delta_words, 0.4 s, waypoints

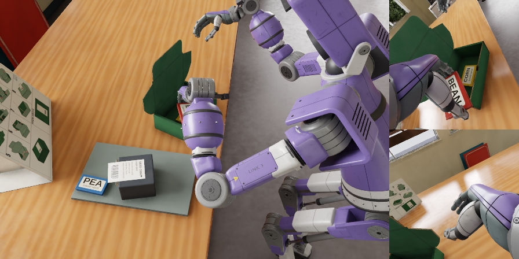R 43 768 1240, -56 58 -59, -72 1 69, 46, tips 15 16 125, 21 78 125, 4 77 126, -12 78 122. L 1 849 880, -11 99 1, 22 3 -97, 90, tips 15 5 124, 21 -100 126, 4 -100 125, -12 -100 122. Base. Camera 1737, 1 73 68, 100 -2 0

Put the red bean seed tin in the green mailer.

R right 0 close 1t500500500i500500500m500500500 L right 34 down 3 away 24 cw 17 tipleft 1 close 15t500477501i500512502m500506500r499504501
